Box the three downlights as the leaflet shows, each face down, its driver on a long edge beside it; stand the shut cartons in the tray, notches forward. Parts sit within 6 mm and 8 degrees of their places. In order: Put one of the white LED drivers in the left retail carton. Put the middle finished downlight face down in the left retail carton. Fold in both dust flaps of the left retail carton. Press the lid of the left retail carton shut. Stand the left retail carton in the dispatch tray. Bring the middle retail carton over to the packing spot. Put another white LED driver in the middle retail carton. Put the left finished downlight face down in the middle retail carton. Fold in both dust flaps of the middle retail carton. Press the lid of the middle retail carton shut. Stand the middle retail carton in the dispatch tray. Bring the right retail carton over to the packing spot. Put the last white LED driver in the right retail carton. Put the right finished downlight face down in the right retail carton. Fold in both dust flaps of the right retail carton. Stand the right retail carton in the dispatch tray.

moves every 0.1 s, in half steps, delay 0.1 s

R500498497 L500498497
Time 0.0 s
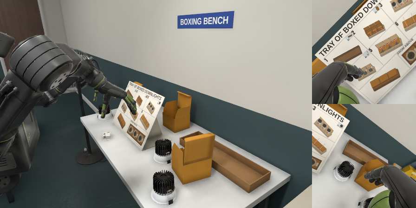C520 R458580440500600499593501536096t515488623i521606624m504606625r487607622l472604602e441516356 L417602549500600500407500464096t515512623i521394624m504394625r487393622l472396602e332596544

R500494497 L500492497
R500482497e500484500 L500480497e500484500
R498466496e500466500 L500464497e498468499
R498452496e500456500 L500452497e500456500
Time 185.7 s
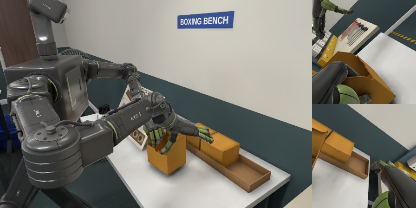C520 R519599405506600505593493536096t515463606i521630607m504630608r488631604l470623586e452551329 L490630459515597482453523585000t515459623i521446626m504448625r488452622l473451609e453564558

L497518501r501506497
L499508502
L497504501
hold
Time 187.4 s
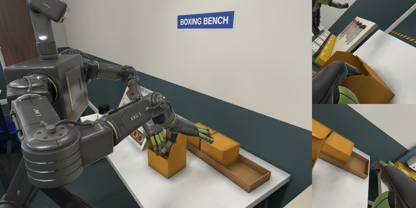C520 R520600405506600505593493536096t515463606i521630607m504630608r488631604l470623586e452551329 L490633459515597482453523585035t515478624i521428625m504429626r487428622l473426610e453567558

L496456499
L496438501
L497422501
L497408501
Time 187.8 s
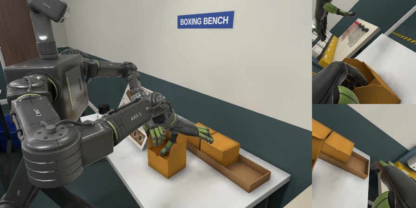C520 R520600405506600505593493536096t515463606i521630607m504630608r488631604l470623586e452551329 L489621459515597482453523585034t515478625i521429625m504429626r487428622l473426610e454559559

L496396499e506422506
L496388499
L496384499
L496384501
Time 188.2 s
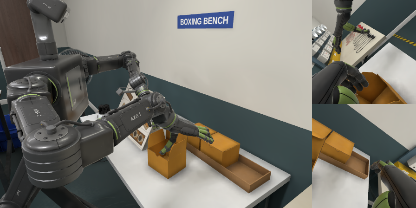C520 R520600405506600505593493536096t515463606i521630607m504630608r488631604l470623586e452551329 L489597458515597482453523585034t515478625i521429625m504429626r487428622l473426610e454542561

L496402501e489430503
L496428499e491448501
L498460499e496476499
L498484499499500502500
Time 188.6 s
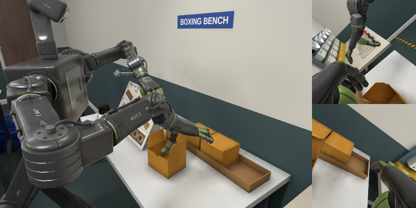C520 R519600405506600505593493536096t515463606i521630607m504630608r488631604l470623586e452551329 L489582459515597482453523585034t515478625i521429625m504429626r487428622l473426610e452531561

hold
hold
L497498501
B499503500
B498511500
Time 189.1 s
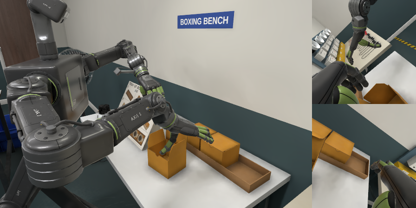C520 R520600405506600505593493536096t515463606i521630607m504630608r488631604l470623586e452551330 L489581458514597482453523585034t515478625i521429625m504429626r487428622l473426610e451531562

B496523500
B494536499
B492546499
B491552499
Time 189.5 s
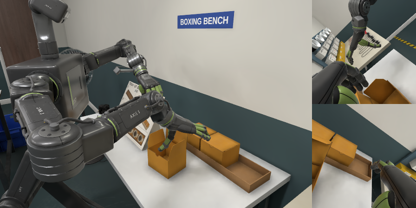C520 R517600415506600505593493535096t515463606i521630607m504630608r488631604l470623586e449551344 L487581469514597482453522585034t515478625i521429625m504429626r487428622l473426610e448531576

B490557500
B490558499
B490557499
B491552499
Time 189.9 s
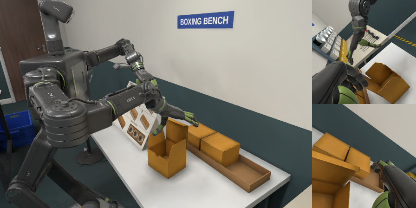C520 R511599441506600505593493535096t515463606i521630607m504630608r488631604l470623586e443551368 L481581495514597482453523585034t515478625i521429625m504429626r487428622l473426610e443531600

B492546500
B493538500
B495527500
B498514499
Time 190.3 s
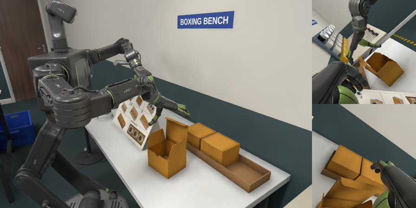C520 R507599460506600504593493535096t515463606i521630607m504630608r488631604l470623586e439551385 L477581514514597482453523585034t515478625i521429625m504429626r487428622l473426610e440531617

hold
hold
hold
hold
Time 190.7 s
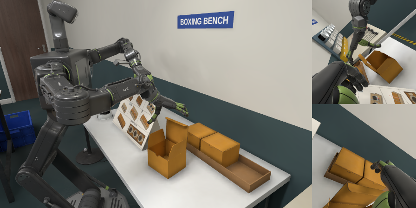C520 R507600460506600505593493535096t515463606i521630607m504630608r488631604l470623586e439551386 L477581514514597482453522586034t515478625i521429625m504429626r487428622l473426610e440531618

hold
hold
hold
hold
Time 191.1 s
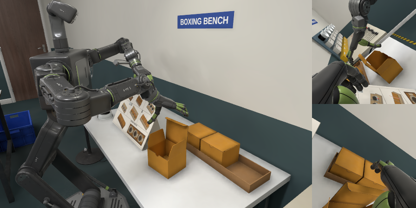C520 R507599461506600505593493535096t515463606i521630607m504630608r488631604l470623586e439551386 L477581515514597482453523585034t515478625i521429625m504429626r487428622l473426610e440531618

hold
Lt500501500i500498501m500501499
Lt500508501i499490502m500509494r500505498l500502499
Lt500520501i497478501m501524477r501519486l502515495
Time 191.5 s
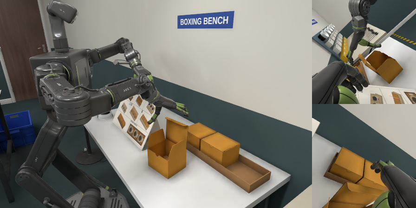C520 R507600461506600505593493535096t515463606i521630607m504630608r488631604l470623586e439551386 L477581515514597482453523585035t515478625i521428625m504429625r487428622l473426610e440531618

Lt500528499i495473498m502524462r502530467l505530481
Lt500526497i495477496m502515462r502525454l506531463
Li497487497m501505477r502511462l505518459
Lm500502490r501502482l502505474
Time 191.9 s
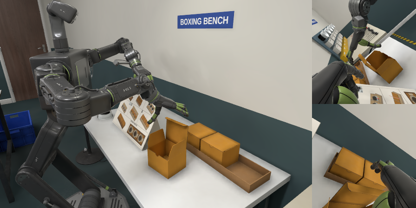C520 R507600461506600505593493535096t515463606i521630607m504630608r488631604l470623586e439551386 L477581515514597482453523585067t515508624i516397624m506455583r490460580l479460580e440531618

Lm500501494l500500490
Lr500500498l500500498
L497498501r500500498l500500498
Lr500500498
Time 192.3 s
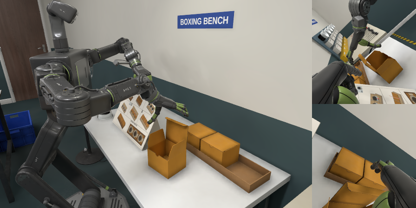C520 R507600461506600505593493535096t515463606i521630607m504630608r488631604l470623586e439551386 L477581515514597482453523585072t515512623i515394624m506457575r490461568l479462562e440531618

Lr500500498l500500498
hold
Lr500499499l500500499
Ll500500499
hold
Lt500496501i500504501
L498494512t500483502i500518502
L501486530
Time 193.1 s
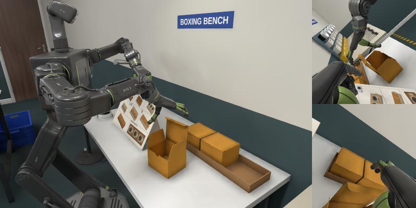C520 R507600461506600505593493535096t515463606i521630607m504630608r488631604l470623586e439551386 L477581516514597482453523585063t515507624i515401625m506457575r490460566l479462560e439531619

L505474558t500487500i500513500
L508466587t500497500i500504500
L510464606i500501500
L512470615500502500500t500498500
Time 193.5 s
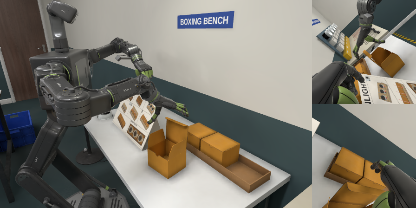C520 R507600461506600505593493535096t515463606i521630607m504630608r488631604l470623586e439551386 L479576530515597482453523585045t515495625i515413625m506457575r490460566l479462560e430532626

L513486611501510503500
L517504604503522503500
L518526588505538504500e485516508
L515542566509554505500
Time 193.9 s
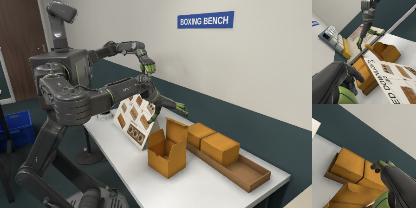C520 R507599461506600505593493535096t515463606i521630607m504630608r488631604l470623586e439551386 L483576556510598482466521592043t515493625i515413625m506457575r490460566l479462560e414539634

L511552545510568503500
L506558533510572501500
L504566528511572499500
L500572527511572499500
